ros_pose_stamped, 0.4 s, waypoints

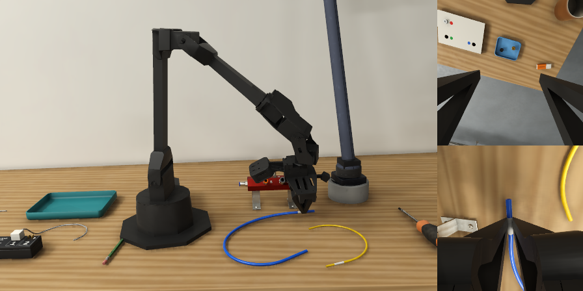R 95 -153 25, -26 9 -96, 96 -13 -27, 5. L 300 467 321, 2 -5 -100, -2 100 -5, 66. Camera 981 -438 437, -96 11 -26, 13 99 -6
right_pose: {position: {x: 0.0951, y: -0.1532, z: 0.0246}, orientation: {x: -0.747, y: -0.651, z: 0.068, w: 0.119}}
right_gripper: {position: 0.0047}
left_pose: {position: {x: 0.3003, y: 0.4667, z: 0.3214}, orientation: {x: -0.008, y: 1.000, z: -0.027, w: 0.011}}
left_gripper: {position: 0.0660}

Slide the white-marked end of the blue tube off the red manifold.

right_pose: {position: {x: 0.1048, y: -0.1687, z: 0.0254}, orientation: {x: -0.669, y: -0.731, z: 0.077, w: 0.107}}
right_gripper: {position: 0.0000}
left_pose: {position: {x: 0.3005, y: 0.4663, z: 0.3214}, orientation: {x: -0.008, y: 0.999, z: -0.028, w: 0.011}}
